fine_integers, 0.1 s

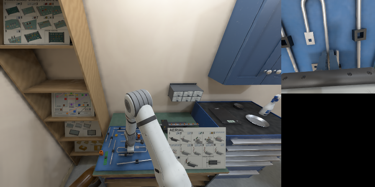R 435 214 817, 0 0 -100, -100 0 0, 6. Base. Camera 14 148 1619, 86 -2 -51, -2 -100 0
43540,21404,81686,-22208,22172,16,606,0,0,0

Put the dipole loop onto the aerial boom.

43552,21359,82512,-22205,22164,8,16,13,0,-1
